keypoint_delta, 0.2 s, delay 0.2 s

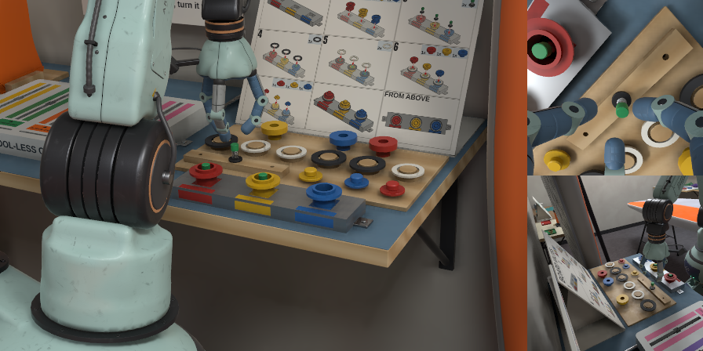R -75 500 1321, -1 100 0, 27 1 96, 34, tips 0 -25 146, 22 13 147, -22 12 146. Camera 1431, -2 41 91, 100 4 0

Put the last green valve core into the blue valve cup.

R504506508503501506500500497t500499500i500500500m500500500
